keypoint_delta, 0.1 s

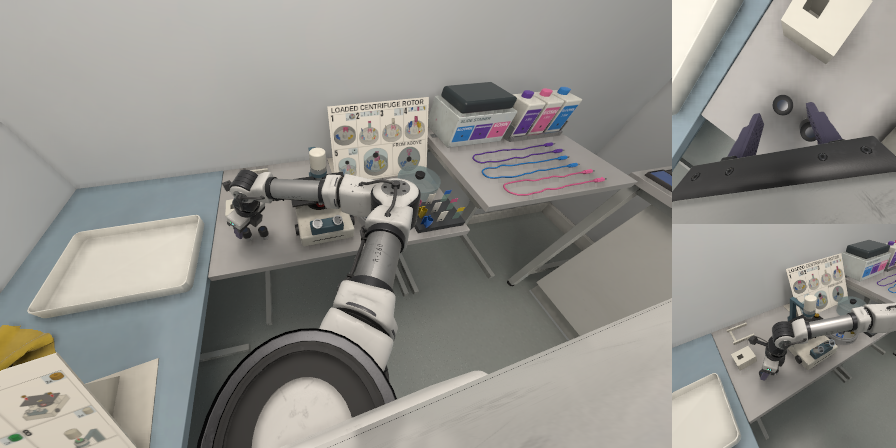R -292 598 480, -31 94 16, 47 1 88, 61. Base. Head -17 50. Camera 1451, 0 77 64, 100 0 0

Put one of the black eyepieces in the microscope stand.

R494517502505500510495500490 E501500
